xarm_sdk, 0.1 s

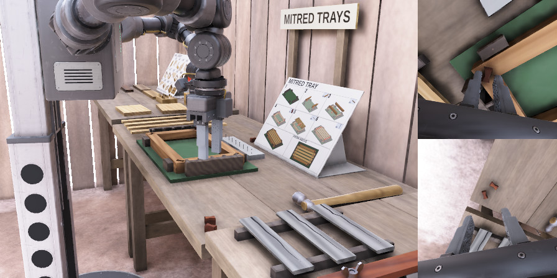R 349 -430 187, 0 0 -100, 61 79 0, 45. L 404 331 75, 0 0 -100, -52 -86 0, 20. Base. Camera 236 -1248 434, 13 96 -26, 99 -13 0
right.set_servo_cartesian([348.9, -430.1, 187.3, -179.9, 0.3, 142.4])
right.set_gripper_position(350)
left.set_servo_cartesian([404.1, 331.0, 74.8, -179.9, -0.2, -31.1])
left.set_gripper_position(151)
base.move(0.0, 0.0, 0.0)

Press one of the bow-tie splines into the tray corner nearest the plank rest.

right.set_servo_cartesian([348.7, -430.1, 187.1, -179.8, 0.2, 142.4])
left.set_servo_cartesian([403.6, 330.5, 78.7, -179.9, -0.1, -31.1])
